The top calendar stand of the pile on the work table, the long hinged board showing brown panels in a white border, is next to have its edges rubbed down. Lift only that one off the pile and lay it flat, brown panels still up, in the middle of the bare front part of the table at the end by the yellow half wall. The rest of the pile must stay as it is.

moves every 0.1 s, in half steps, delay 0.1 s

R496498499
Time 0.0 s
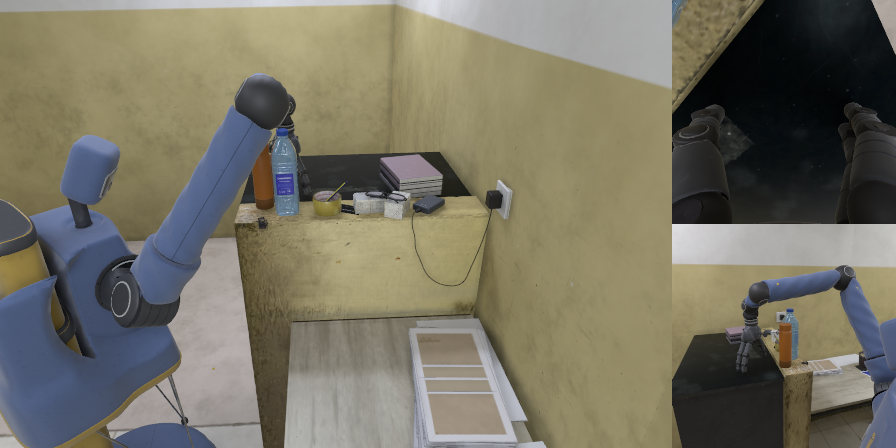C527 R459656623499600500426500568152t500408677i515590678m485590678e459561510

R496496499
R497490501e503496503
R497484501e503488503
R496478501e504482501
R496472499e504476501
R496464499e504470501
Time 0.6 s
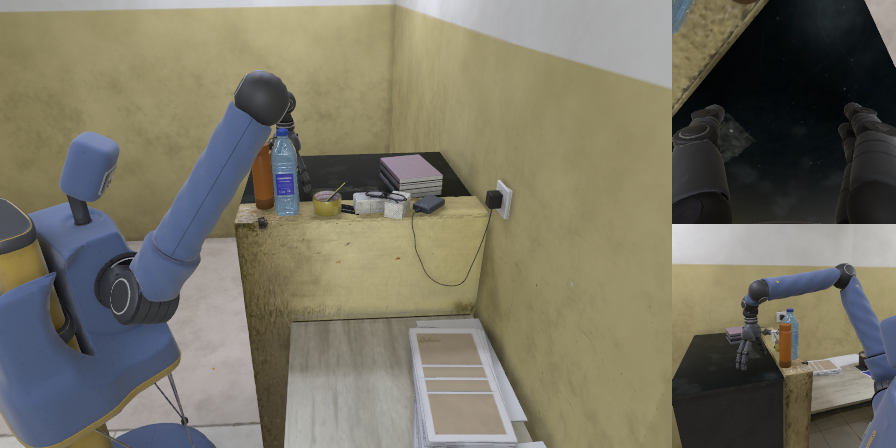C527 R459653623499600500426500568152t500408677i515590678m485590678e458556510

R496460499e503466503
R497454501e501462503
R497448501e499458502
R496448499e501458503
R496450499e501460503
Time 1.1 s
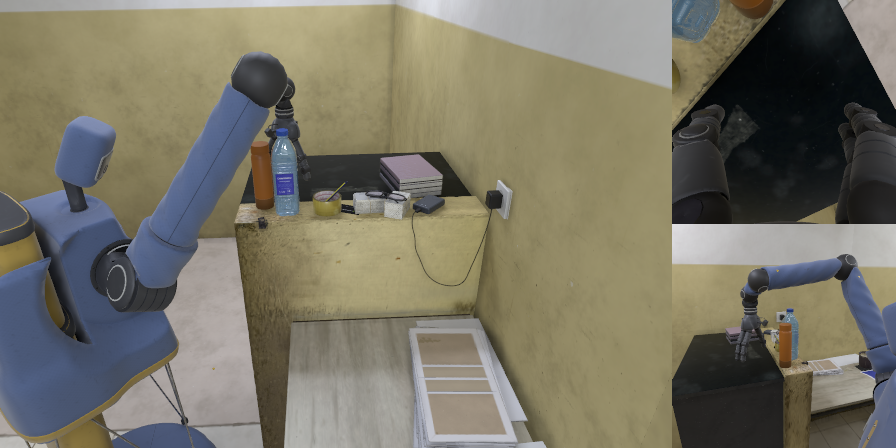C527 R459641623499600500426500568152t500408677i515590678m485590678e458545510

R497454501e501460503
R497458501e503462503
R496460499e505462504
R496458499e504462501
R496454501e503460503
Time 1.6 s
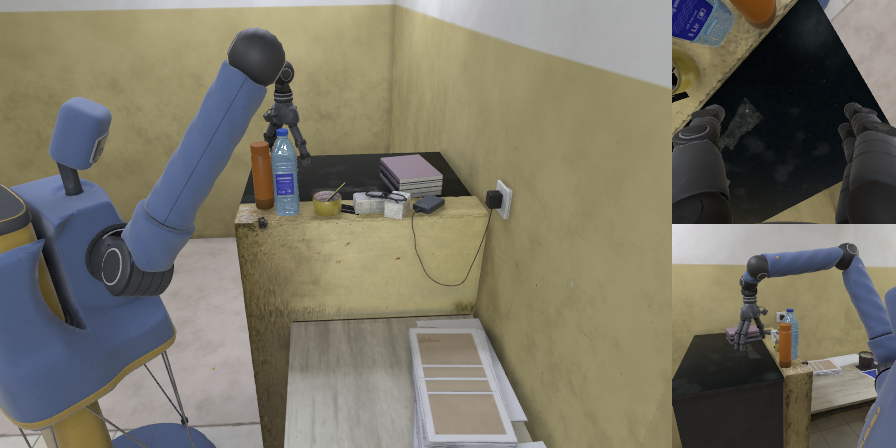C527 R459630623499600500426500568152t500408677i515590678m485590678e458533509

R496454501e503460503
R496456499e503462503
R496460499e504464501
R496460501e506464502
R496456501e503462503
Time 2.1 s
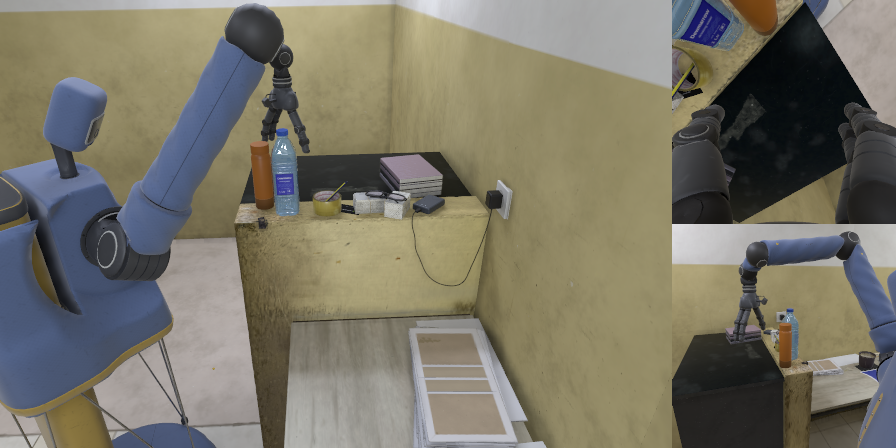C527 R459618623499600500426500568152t500408677i515590678m485590678e458522510

R496456499e503462503
R496456499e503462503
R496458501e503462503
R497458501e503462503
R498458499e505462504
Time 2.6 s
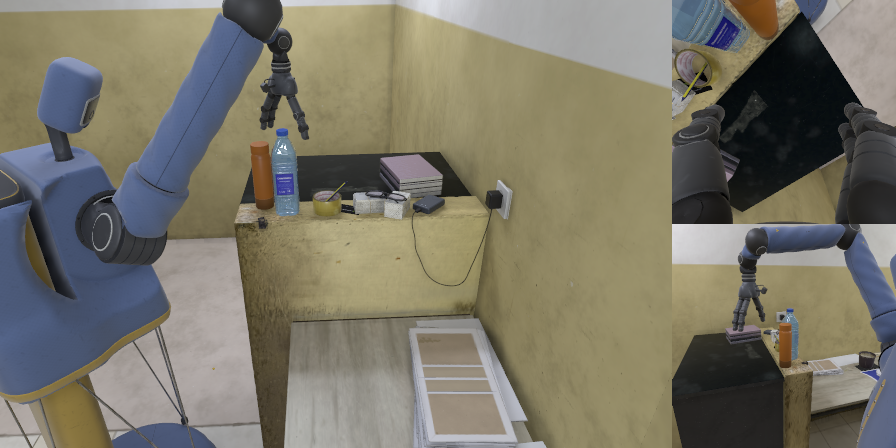C527 R459607623499600500426500568152t500408677i515590678m485590678e458511510

R496454499e504460501
R496456501e504460501
R496456501e503460503
R496452499e503460503
R496454499e503460503
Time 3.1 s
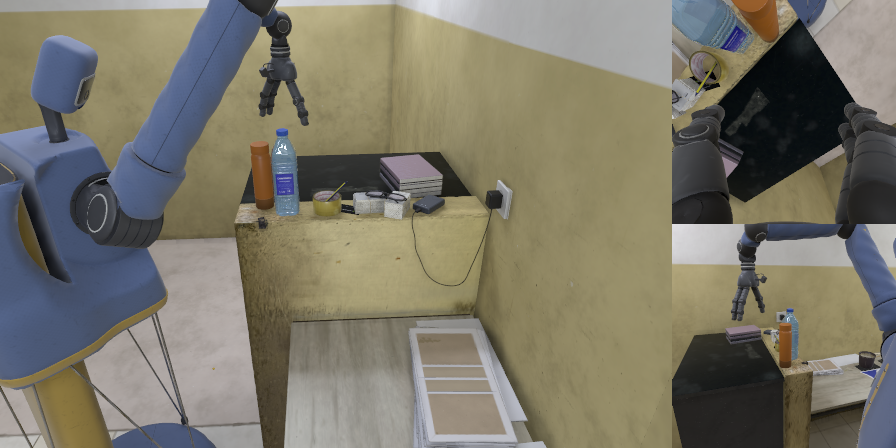C527 R459595623499600500426500568152t500408677i515590678m485590678e458499510

R496456501e503462503
R496458501e503462503
R496456501e503462503
R496456499e503462503
R496458499e506462502
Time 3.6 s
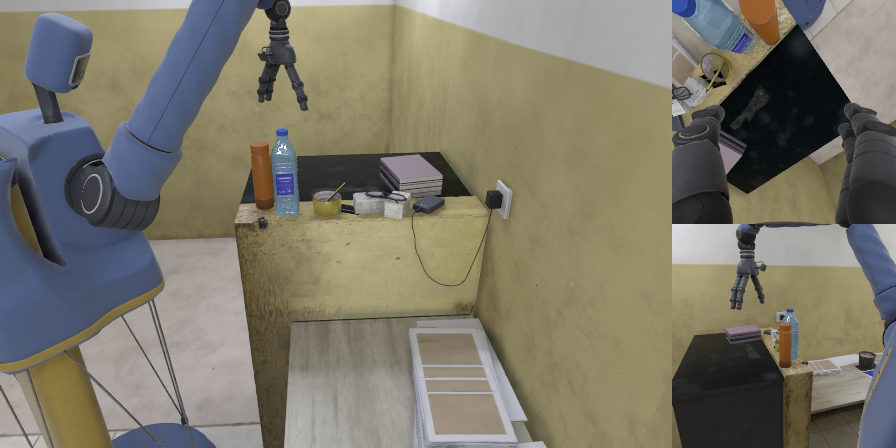C527 R459585623499600500426500568152t500408677i515590678m485590678e458490510

R496456499e503462503
R496456501e503462503
R496456501e503462503
R496458501e503462503
R496458499e503462503
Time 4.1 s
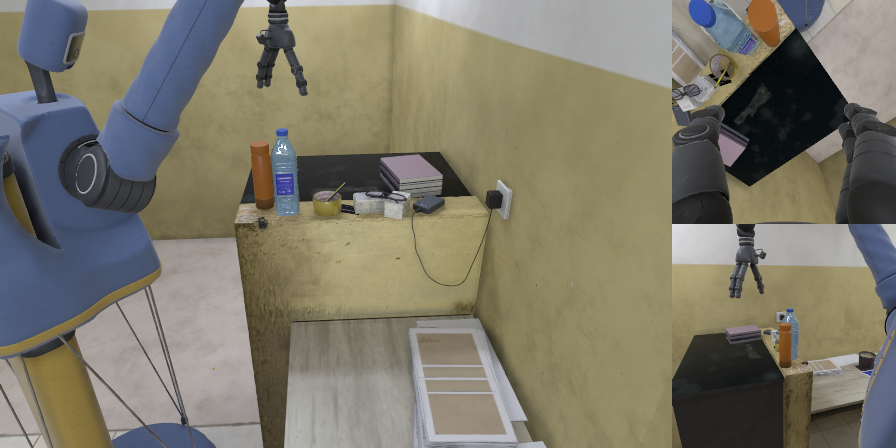C527 R459574623499600500426500568152t500408677i515590678m485590678e458479510

R496458499e506464502
R496456501e503462503
R496458501e503462503
R494460500e506462502
R494466498e509466503
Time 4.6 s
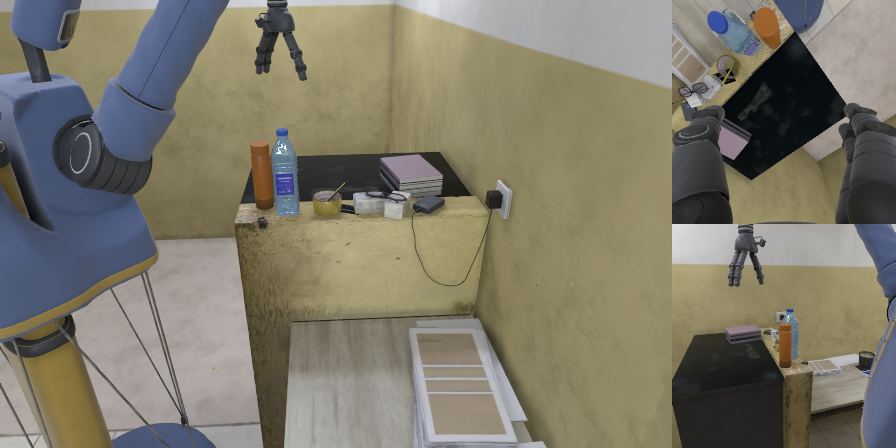C527 R459562623499600500426500568152t500408677i515590678m485590678e458466510

R496470499e509470503
R496478499e506480502
R496486501e503490503
R496492501
hold
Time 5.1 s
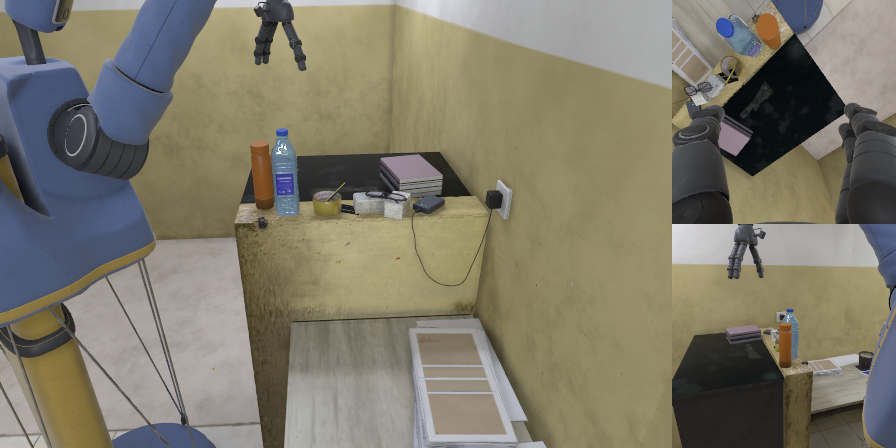C527 R459557623499600500426500568152t500408677i515590678m485590678e459461510

hold
hold
R511496487
R526498473
R546502456
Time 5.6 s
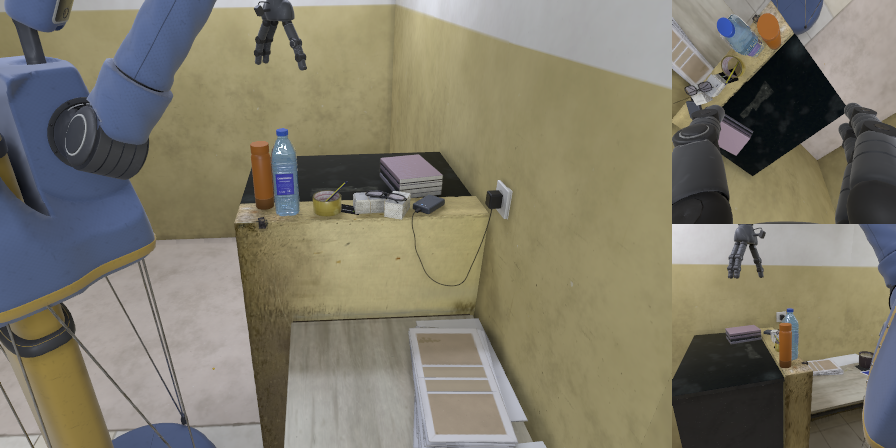C527 R460557622499600500426500568152t500408677i515590678m485590678e459461509

R559508442e525510451
R573518427e531514439
R577528420e537520434
R578536417e540526431
R574542417e539530433
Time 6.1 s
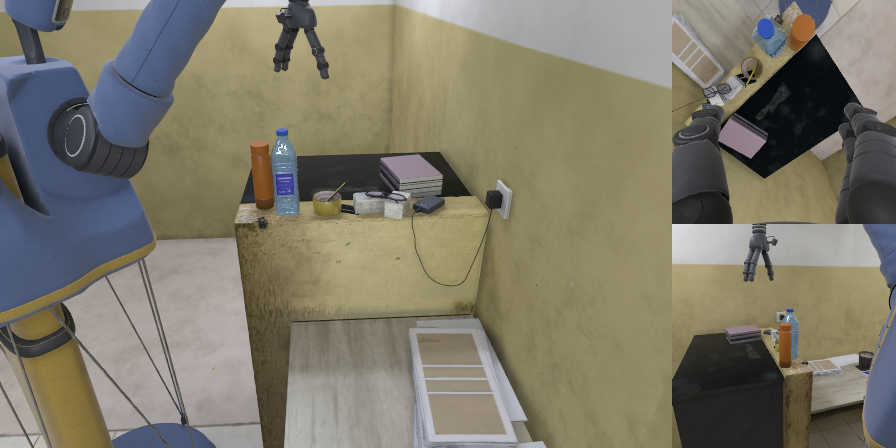C527 R478561605499600500426499568152t500408677i515590678m485590678e467464493

R570550416e539536433
R566552417e539538433
R564556416e537540434
R561560419499496497500e536542436
R561566419499492497500e535546438
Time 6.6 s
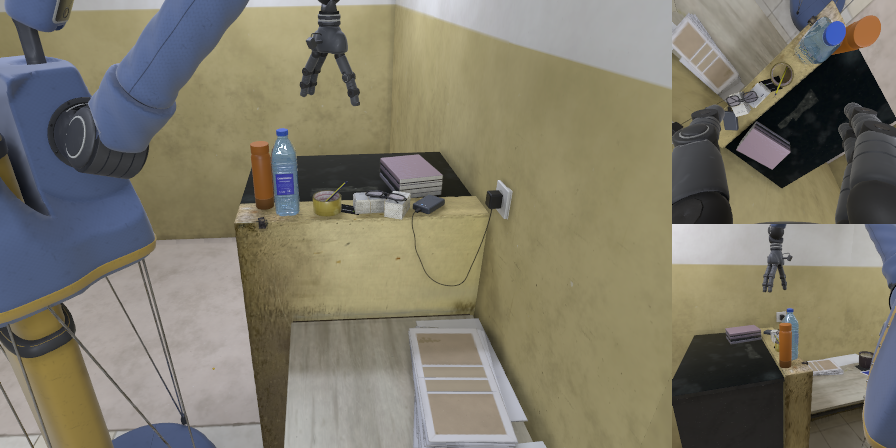C527 R498576582499600500426499568152t500408677i515590678m485590678e477474473

R560568421500490500500
R558568422500488500500e547568436
R556572422500486500500e553584436
R553576423500486500500e551594435
R553576425500488500500e546596437
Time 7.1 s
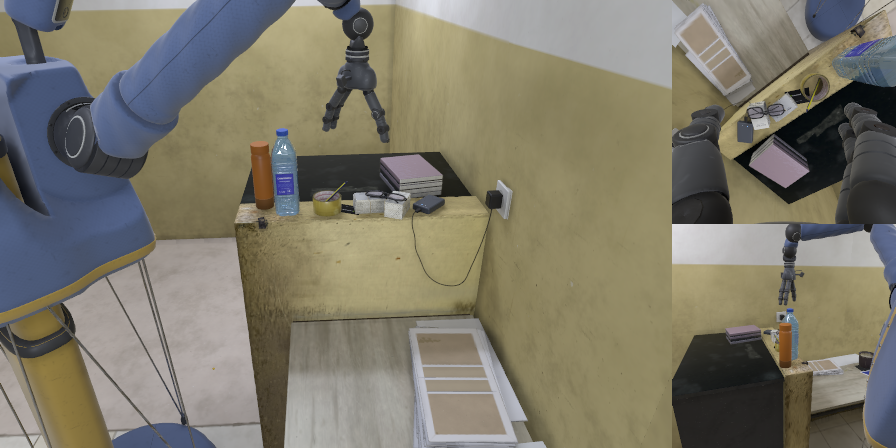C527 R515595560498600501420498560152t500408677i515590678m485590678e488490454

R553580425498488499500e543596441
R552582427499488497500e536596442
R549582430501486498500e530596442
R548582432500486500500e524594447
R548586432500488500500e520592452
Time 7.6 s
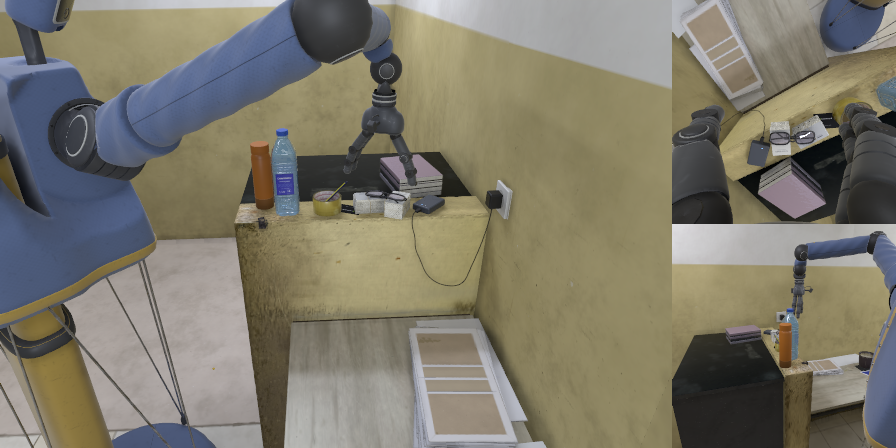C527 R532620538497600501412497548152t500408677i515590678m485590678e499521434

R547590434498488499500e517590455
R547588436501488498500e511584460
R548590438501488498500e506576462
R547590440501488498500e506572470
R545592441500486500500e506566477
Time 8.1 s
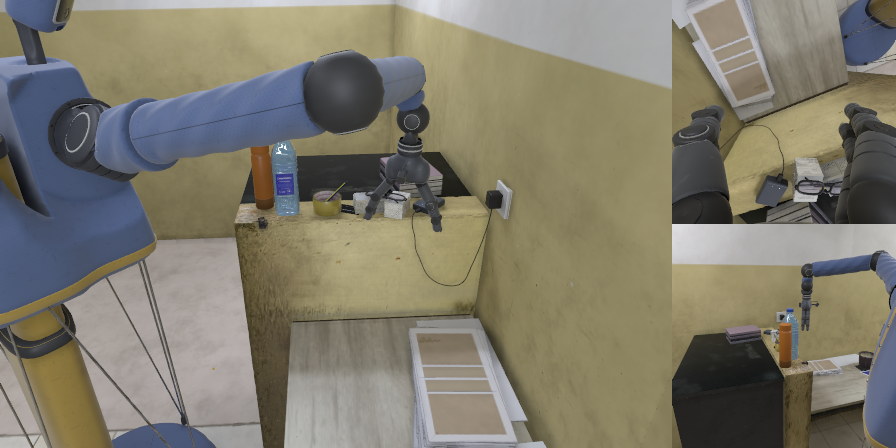C527 R546646520496600501407496537152t500408677i515590678m485590678e502542423

R544596443500486500500e504560480
R546598446501488498500
R546598450501488498500
R546596452501488498500
R544598456501488498500
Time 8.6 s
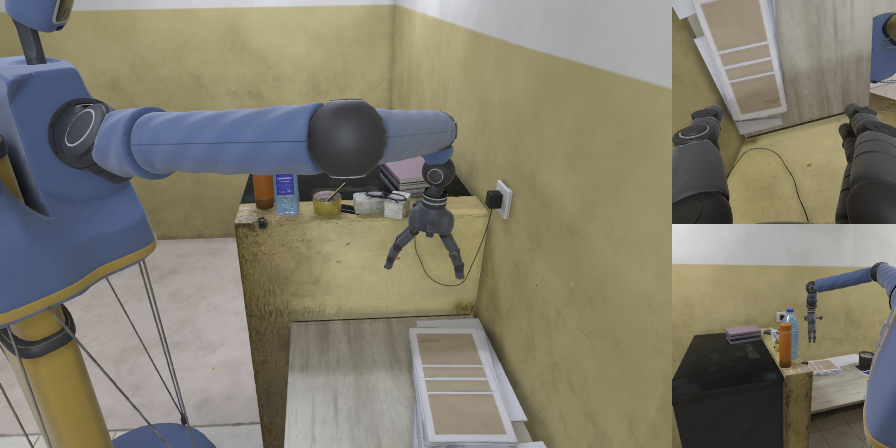C527 R557671506494600500404494526152t500408677i515590678m485590678e503553420

R546600458501488498500
R546604463501488498500
R545604467503486499500
R544604470503486499500
R542602476503488497500
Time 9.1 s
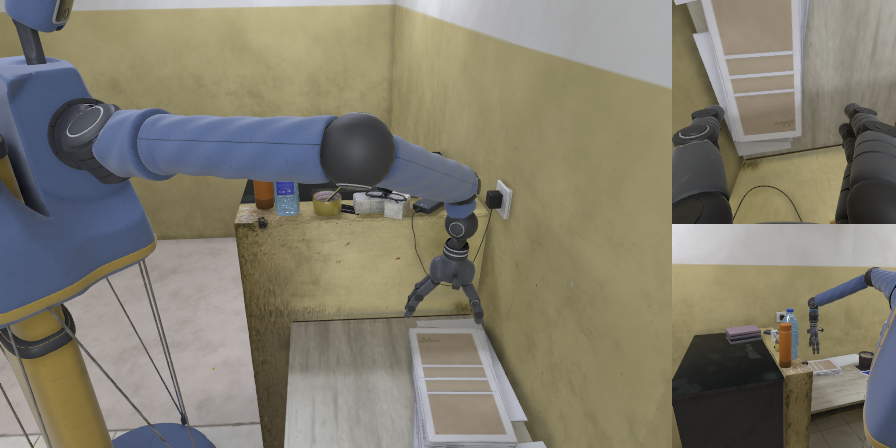C527 R570700494493600500401493515152t500408677i515590678m485590678e507560427

R539596484501490496500
R535586489501490498500
R529570495503490499500
R521554501503494497500e514548534
R512534502501496496500e510544520
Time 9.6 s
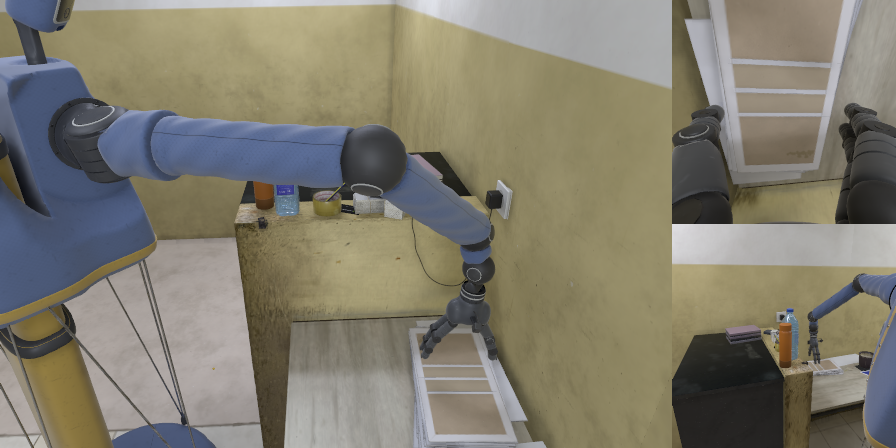C527 R581726488492600500400492504152t500408677i515590678m485590678e514569442

R506518500e507532517
R501504503e506520513
R499498504
hold
R497496501
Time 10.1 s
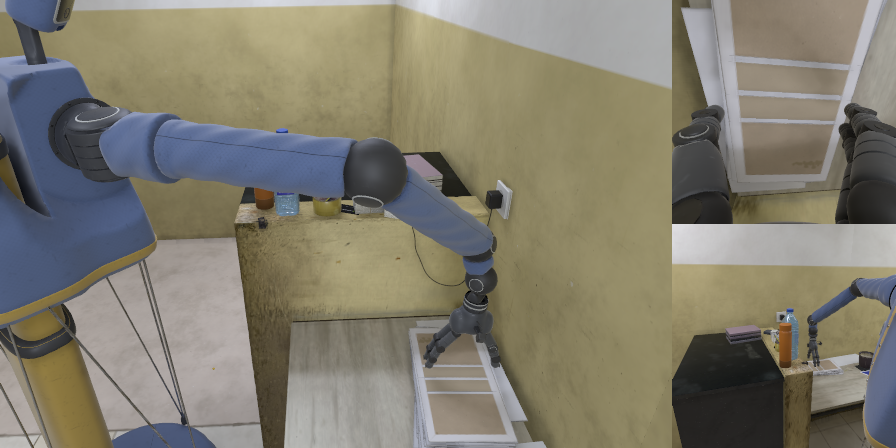C527 R583732489493600500400493502152t500408677i515590678m485590678e514575444

hold
hold
R496494501
R494492500
hold
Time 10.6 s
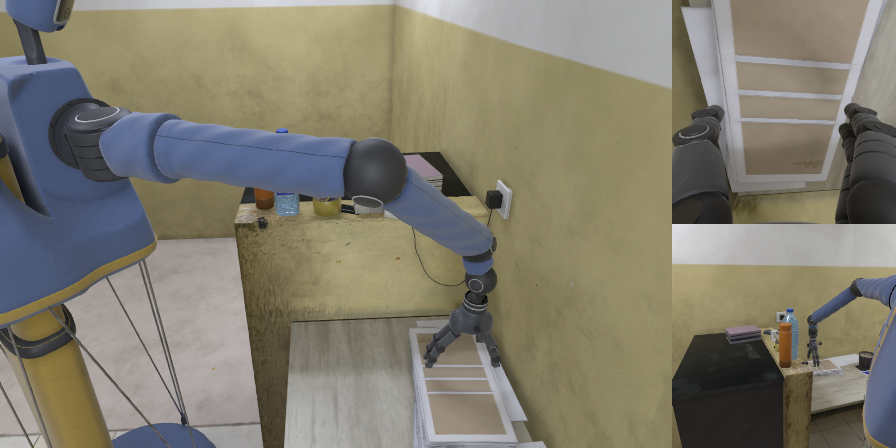C527 R583732489493600500400493502152t500408677i515590678m485590678e514575443

hold
hold
R503512497e508524520
R510526495e507540523
R508528496502502501500e506540521
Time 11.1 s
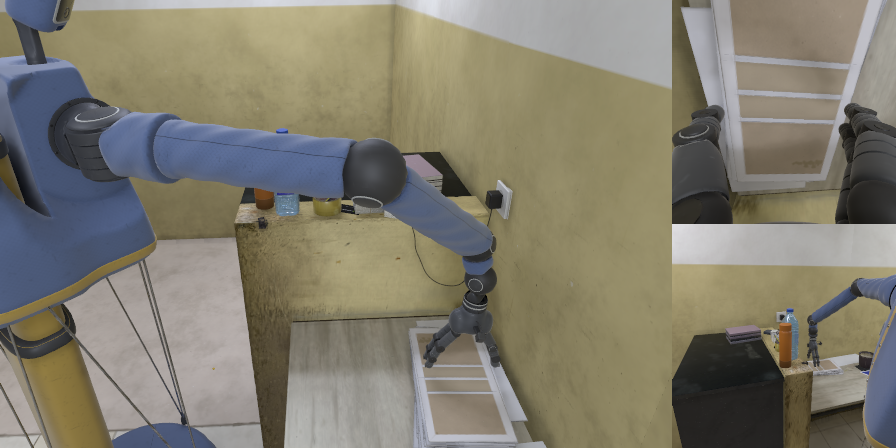C527 R583733489493600500400493502152t500408677i515590678m485590678e514576444

R501518498e504534512
R498510499e499526508
R494506500e502526507
R485502499e501518503
R477498499i500496500m500496500e498514493
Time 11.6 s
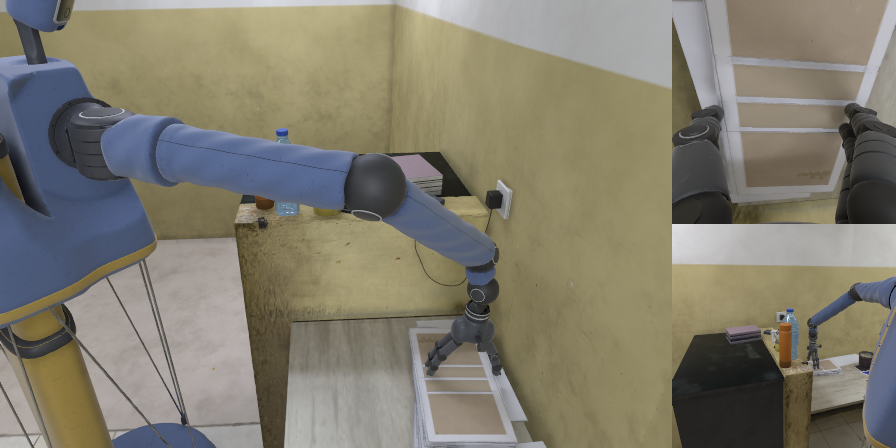C527 R584739488493600501400493503152t500408677i515590678m485590678e514582444

R473498499499500502500i500488500m500488500e499518496
R468500502500500506500e497526497
R463498503i500489499m500489499e494524487
R456500498i500490499m500490499e492524478
R456500500i500489500m500489500
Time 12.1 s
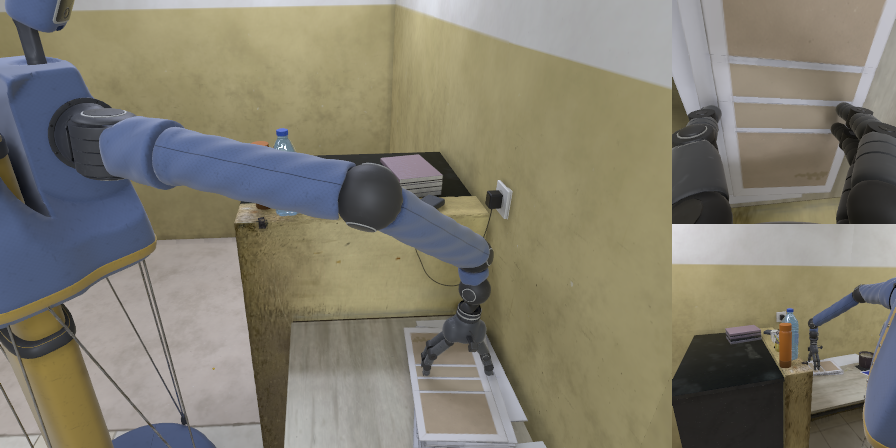C527 R578739488492600501400492503150t500405675i515577678m485577678e512585438

R458498499i500488500m500488500
R459484503499498497500i500487500m500487500
R457470503499498489500i500488500m500488500
R442460502499500477500i500488500m500488500
R428460501500500468500i500488500m500488500
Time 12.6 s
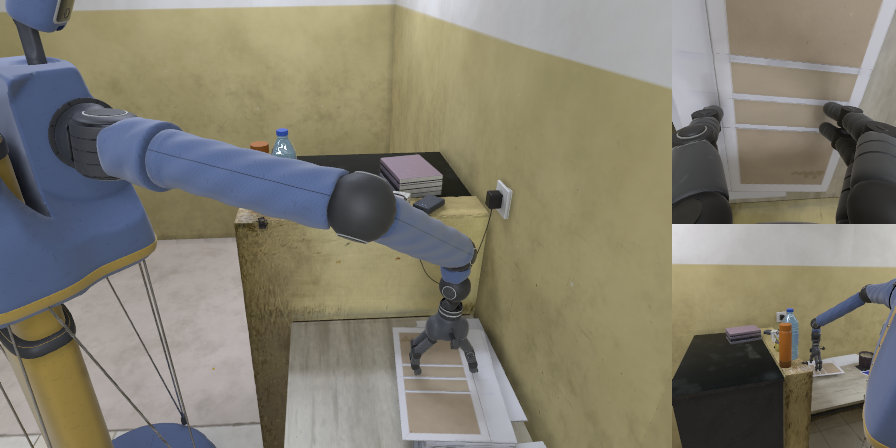C527 R567736489496600500400496502130t500407676i515559678m485559678e507584427

R422466506501500465500i500488500m500488500
R424476506499500464500i500488500m500488500
R429490506499500464500i500488500m500488500
R436500508501500465500i500488500m500488500
R441510506501500465500i500488500m500488500
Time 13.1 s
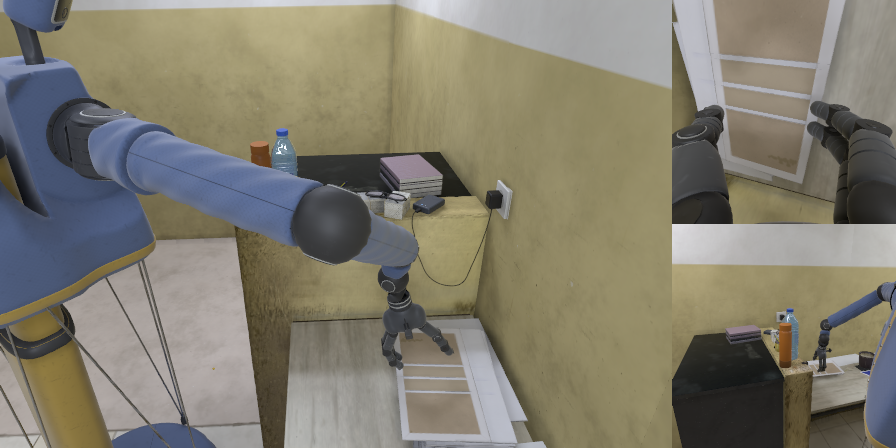C527 R547729490532595499405532502110t500408677i515540678m485540678e495582405

R448514504499500464500t500504502i500499500m500499500
R455518502501500466500t500516504i500494498m500494498
R466518501501500473500t500507500i500495500m500495500
R480512497499500485500t500508498i500496500m500496500
R492502499500500494500t500509497i500497501m500497501
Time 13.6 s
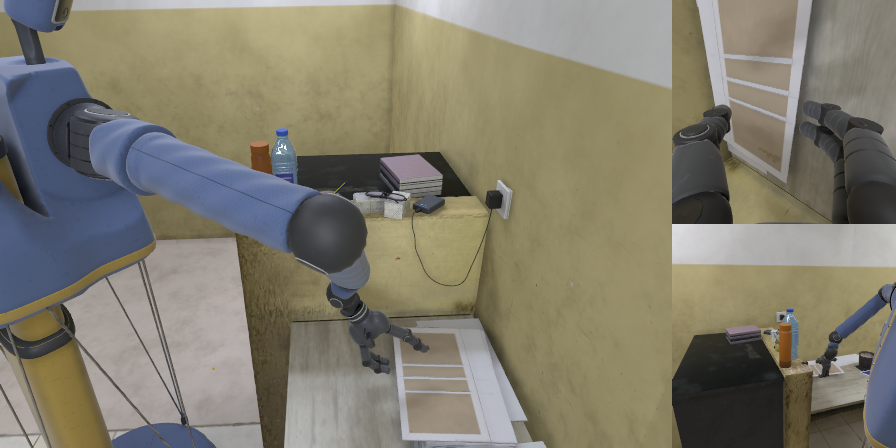C527 R537733491557582499418557503090t500419680i515531677m485531677e495585406

Rt500518499
R498496499t500522499
Rt500520500
Rt500516500
Rt500513500
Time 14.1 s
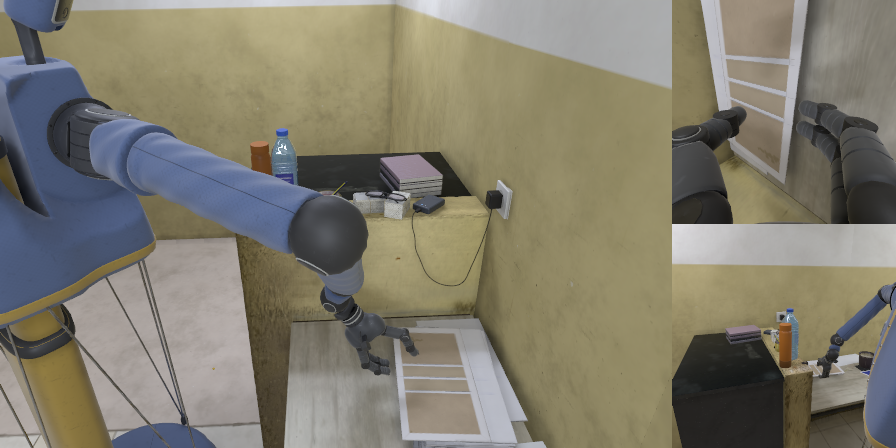C527 R537734491559581498419559503065t500441677i515528678m485528678e496585406

Rt500512500
Rt500512500
Rt500512500
Rt500512500
Rt500506499i500495499m500495499
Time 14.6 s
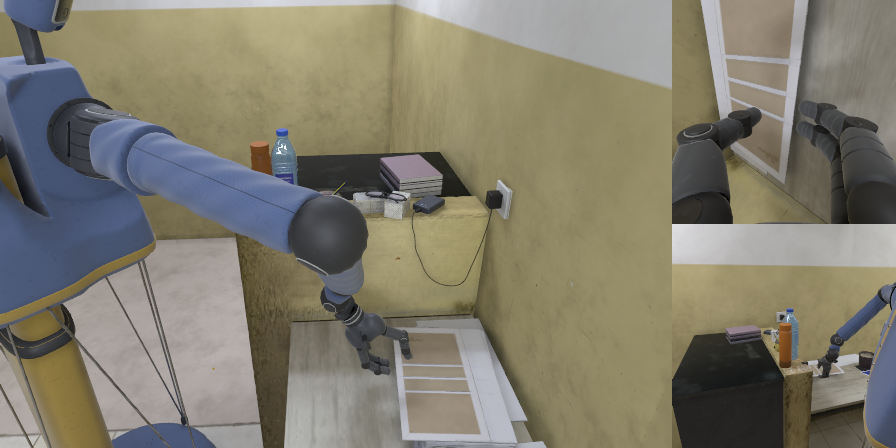C527 R537734491559581499419559503046t500460677i515528678m485528678e496585406

Rt500515495i500487496m500487496
R497504503501502498500t500503500i500499500m500499500
R496520507500504494500t500510498i500496499m500496499
R499532508499506491500t500497502i500508502m500508502
R505534504497504489500
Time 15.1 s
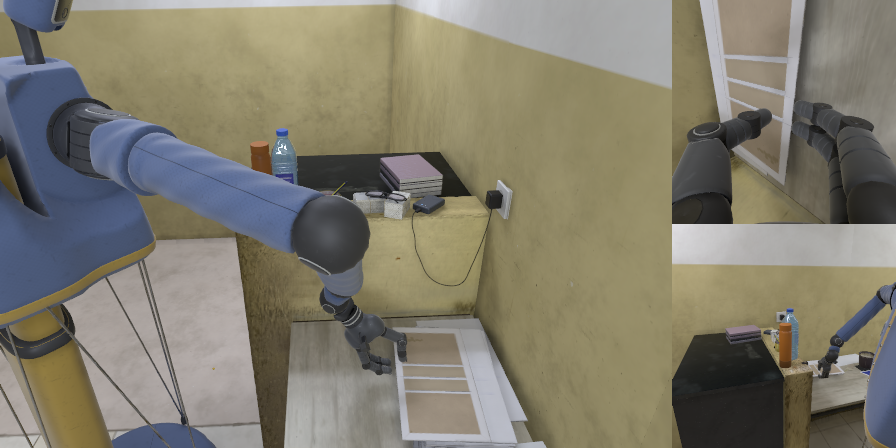C527 R537736492560580498420560504028t500473675i515523677m485523677e497587409

R512526502498500487500t500501501i500498501m500498501e509526518
R518516497501500485500t500503501i500497501m500497501e502522507
R523508495501500485500i500496500m500496500
R524502497500500487500t500504500i500495500m500495500
R519500500499500489500t500505500i500495500m500495500
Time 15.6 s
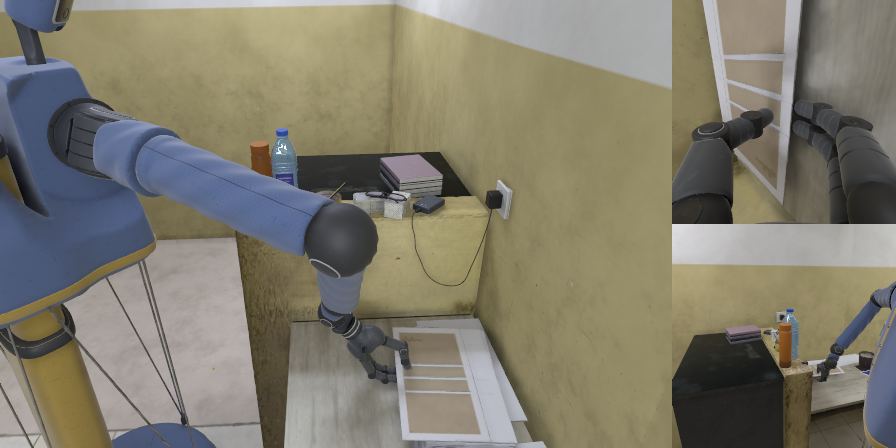C527 R542743491570571496429570504025t500475677i515523678m485523678e501593416

R512500502501498490500t500505500i500495500m500495500e499512502
R504498501501498490500t500504500i500495500m500495500e497518501
R496496499499500489500t500504500i500495500m500495500
R494496500t500505500i500495500m500495500
R496496501i500495500m500495500
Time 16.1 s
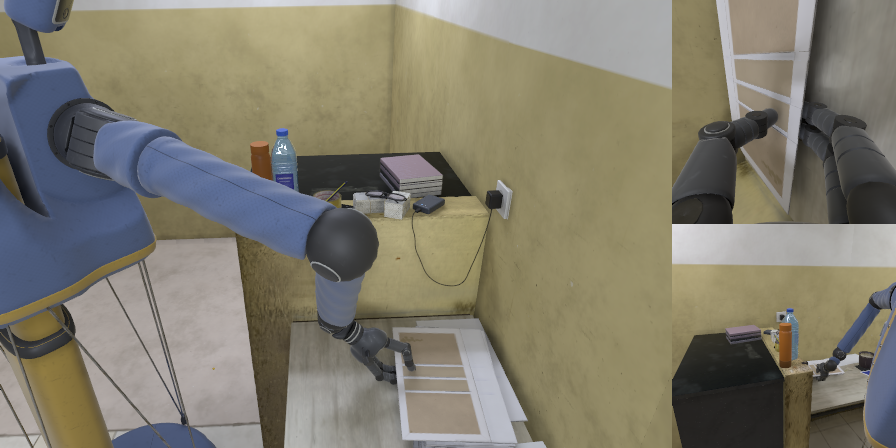C527 R545743492575566496434575504013t500481676i515516678m485516678e501596417

R496496499501500498500t500504500i500495500m500495500
Rt500502500i500499500m500499500
Rt500509496i500493497m500493497
Rt500519491i500485493m500485493
R497490501499500502500t500526486i500479490m500479490
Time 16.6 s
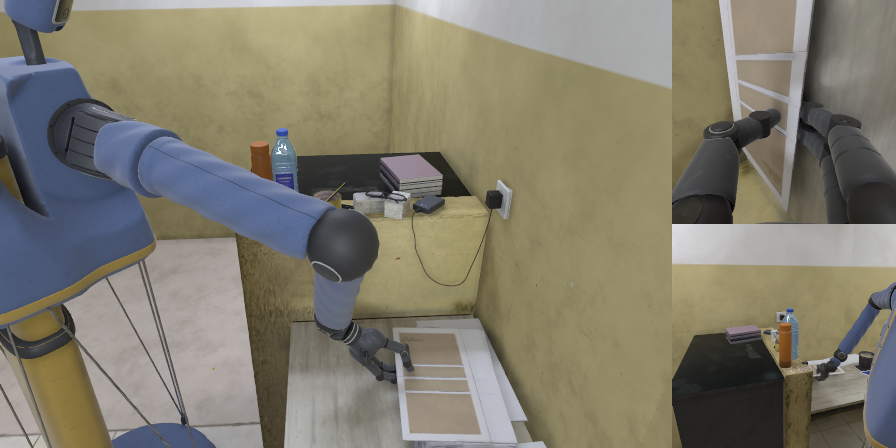C527 R544743491576565496436576504005t500485677i515513678m485513678e501596417

R497480501500500506500t500524487
R500462500501500511500t500524487i500480490m500480490
R503446499501500517500
R503436499501500522500t500523488
R504428499501500528500i500481491m500481491
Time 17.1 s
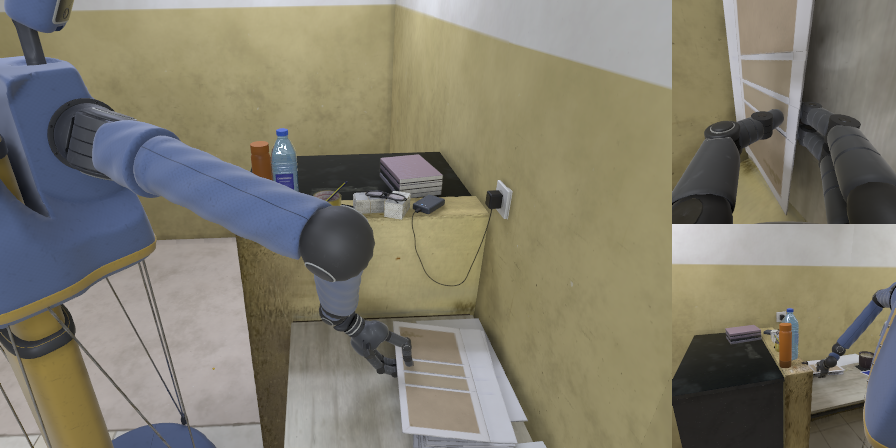C527 R545736492572570496430572504000t500488675i515510677m485510677e498591410

R507424498500500532500
R509422499501500536500
R514418496501500540500
R518416491501500547500
R516422489501500549500
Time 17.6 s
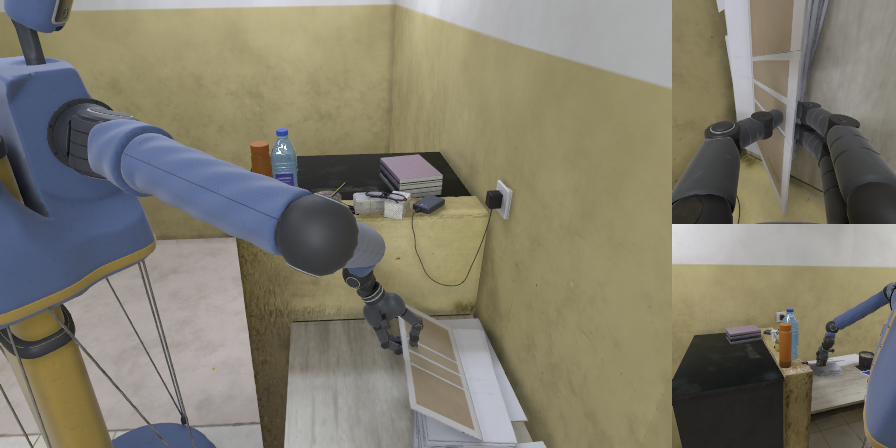C527 R547715491545589499411545504000t500488675i515509676m485509676e490580398

R516432484500500551500
R515444480501500549500
R513452475499498546500i500484493
R506462468499496542500
R494470462499496534500
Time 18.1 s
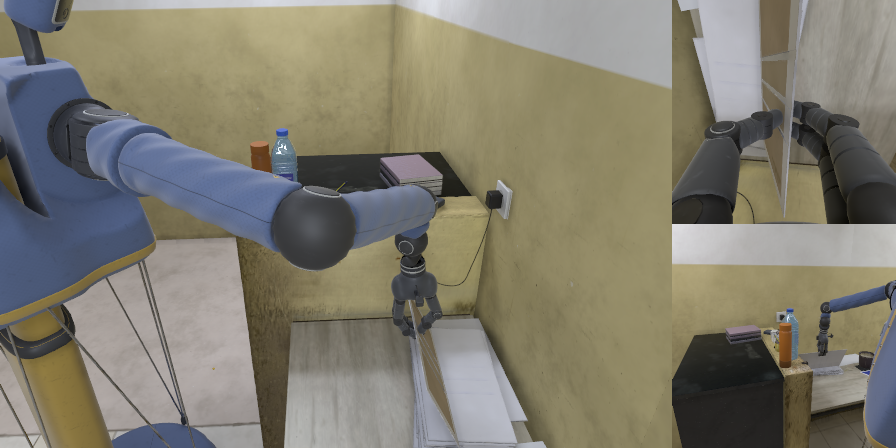C527 R551701486507600500400507504000t500488675i515508676m485508676e491578400

R477476454501496523500
R460490449499494515500t500524487i500485493m500485493
R446510446500494506500
R439528450501494498500
R436540451499496489500
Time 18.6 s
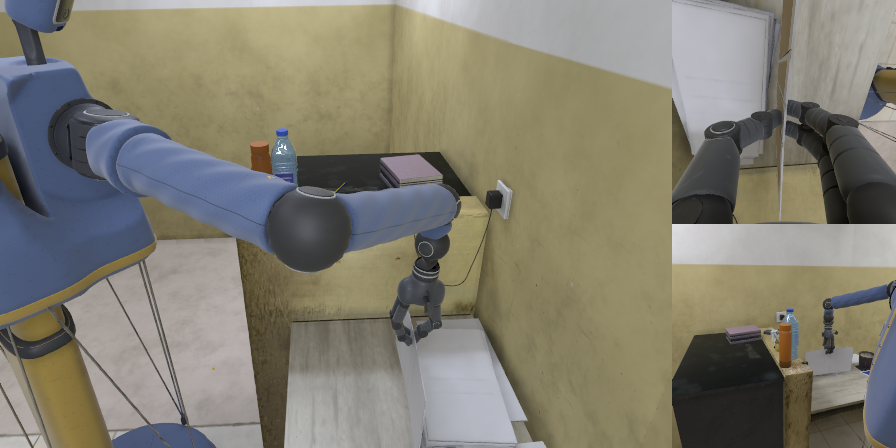C527 R541699472488599500401488498000t500488675i515507676m485507676e485576392

R436538459500496481500
R434526470502496475500
R427516478502498469500e430494432
R419520484501500465500e427500435
R413528490504500463500
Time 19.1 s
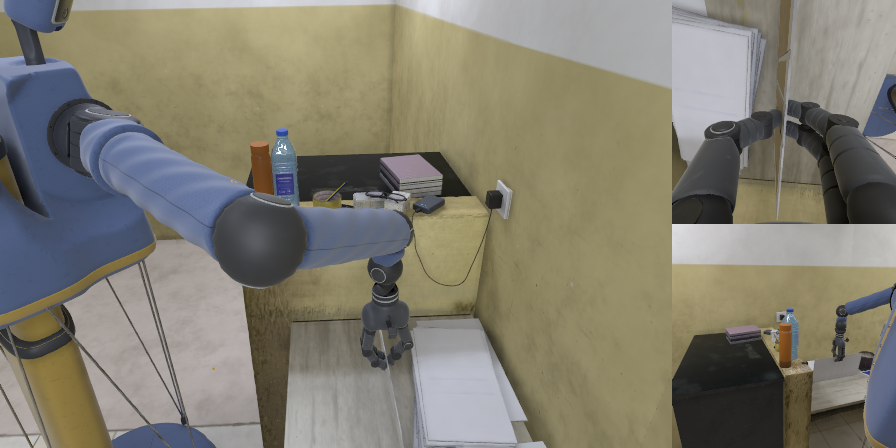C527 R526707464507600500400507495000t500488675i515507676m485507676e472573380

R412538492503498465500
R415548495502500469500
R424552500503500473500
R432558501504500476500e495504496
R446560499504500480500e511510506
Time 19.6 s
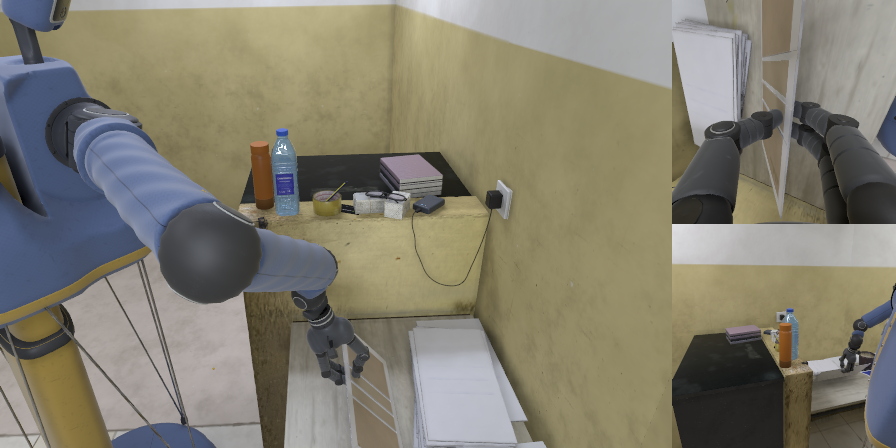C527 R505718462537593501407537495000t500488675i515508676m485508676e462571371

R454560497503500484500e520518515
R463560498502498488500
R471560499502498488500
R475562500501500490500t500515493i500488495m500488495
R481558500501500492500t500503499i500496499m500496499
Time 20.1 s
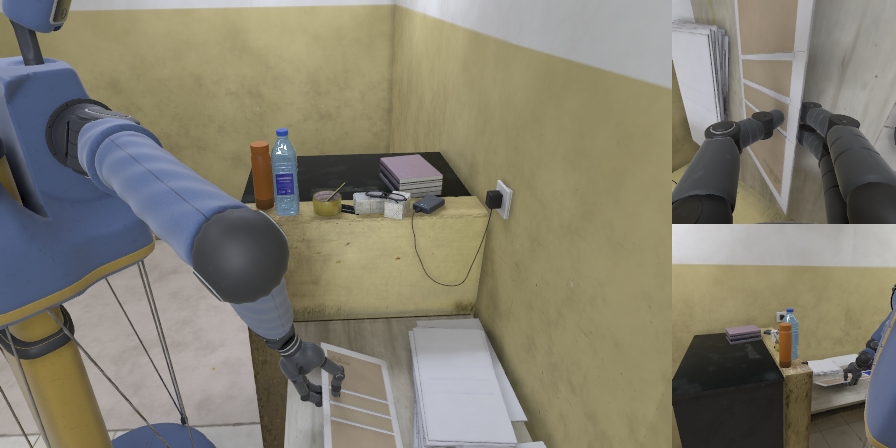C527 R493736461552586502415552496000t500489674i515511678m485511678e476579383

R485550499501498492500t500498500i500499499m500499499
R492532499t500497501i500500499m500500499
R493512502t500496500i500501498m500501498
Rt500495501
Ri500500498m500500498
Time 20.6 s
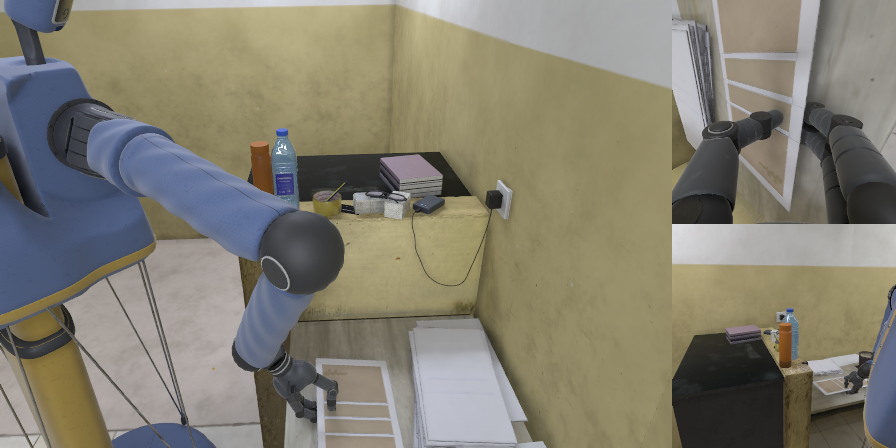C527 R491745461556583503417556496006t500487674i515515679m485515679e487586394

Rt500496501
hold
R499498502
hold
R497498501
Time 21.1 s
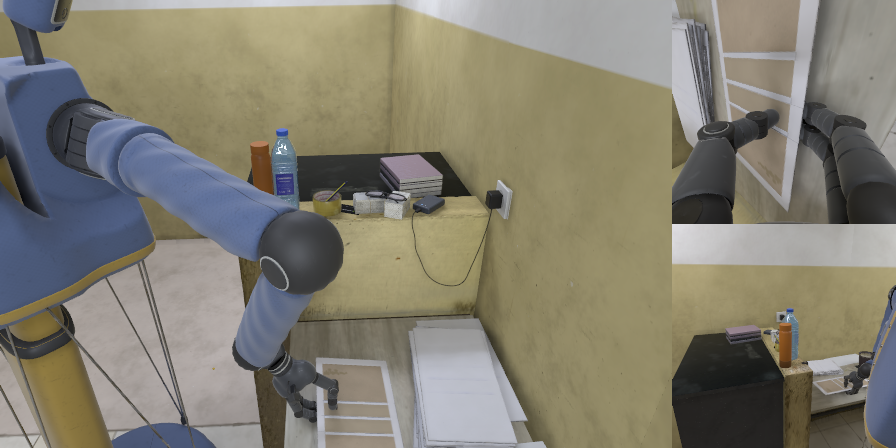C527 R491745461555583503417556496011t500482675i515516677m485516677e486585394

Ri500499500m500499500
Rt500500501
hold
R496498501499500502500t500496501i500504500m500504500
R489498501500500506500t500494501i500506500m500506500
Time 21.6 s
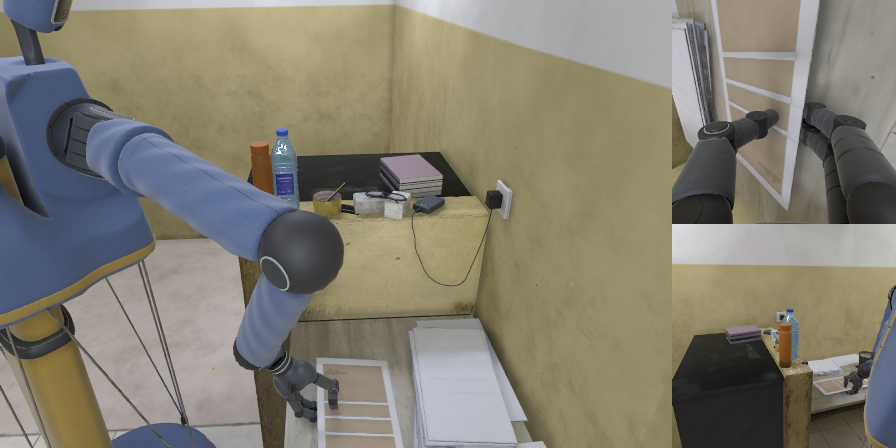C527 R491745462555583503417555496011t500482675i515516677m485516677e487586394

R485498499500500513500t500488501i500510500m500510500
R488498498500500519500t500493501
R492496497499500523500t500497501i500504501m500506501e472472465
R494496498497500527500t500499500i500505501m500507501e482476479
R496500499497500533500i500505501
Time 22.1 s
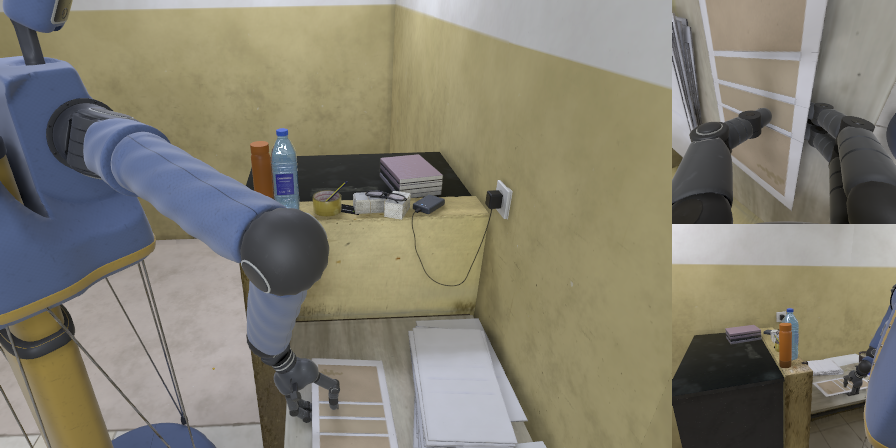C527 R488745462543590503410543496031t500472677i515525678m485526678e480579387

R496502499498500537500t500498500i500505501
R496502499497500541500t500496500i500508501m500507501
R496508499496500545500t500496500i500507500m500505500
R498510499496500545500t500496500i500507499m500504499
R500506500497500541500t500497500i500506499m500503499
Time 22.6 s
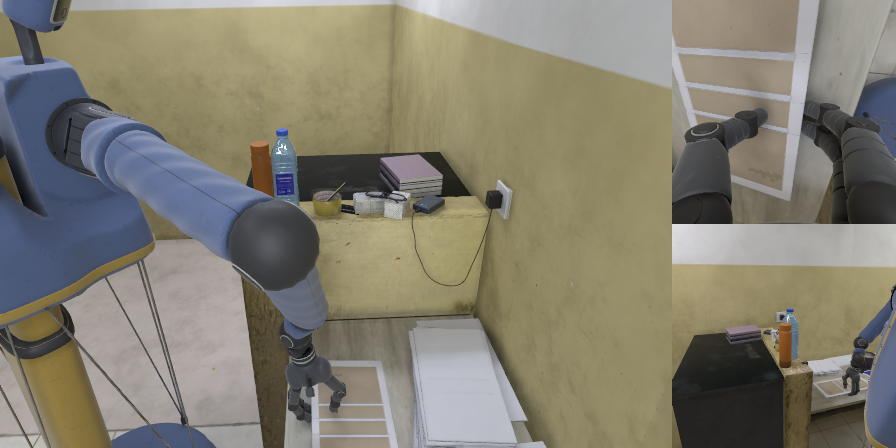C527 R487746461514599501401514495044t500467677i515532679m485534679e479578386

R499500502497500528500t500498500i500506500m500503500
R495500503497500514500t500496500m500503500
R491490501501500504500t500495500i500501500
R487474500500500500500t500494500i500501500m500503500
R483446501501500496500t500492500i500505500m500506500
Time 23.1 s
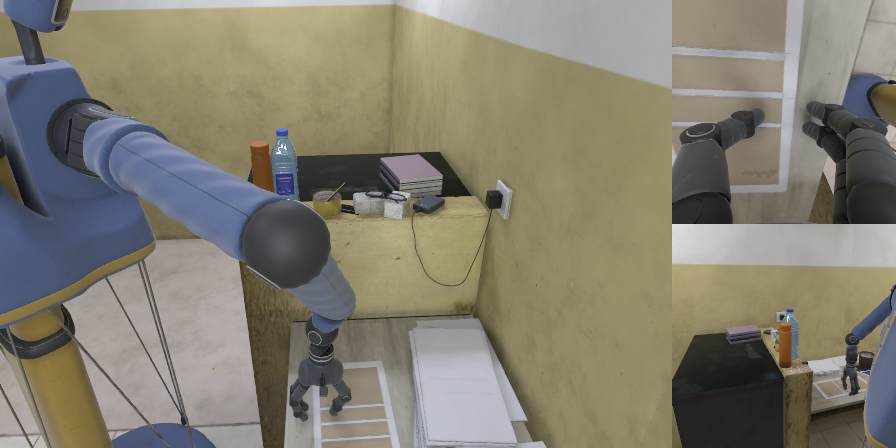C527 R486746461494600500400494495053t500462676i515538678m485537678e481579388

R480422502501500492500t500497500i500503500m500503500
R477418499501500492500t500491500i500510500m500510500
R479428499t500491500i500509500m500510500
R487454500501498498500i500508500
R495480503m500504500
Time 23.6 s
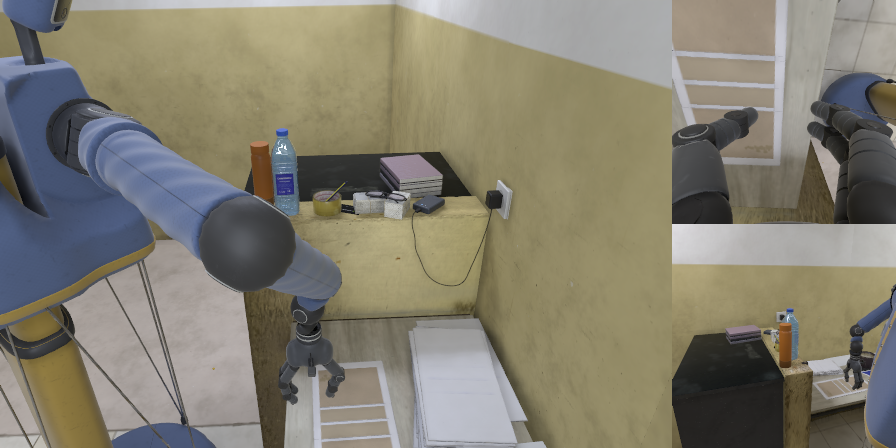C527 R482727461499600500400499495075t500450676i515548678m485548678e469571377

R497496503
hold
hold
hold
hold
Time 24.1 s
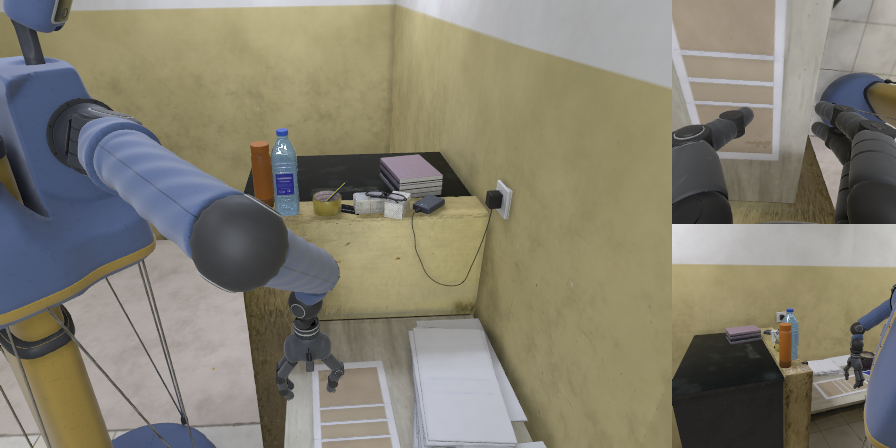C527 R482726461499600500400500495080t500448676i515550678m485550678e469571377

R498498499
hold
hold
hold
hold
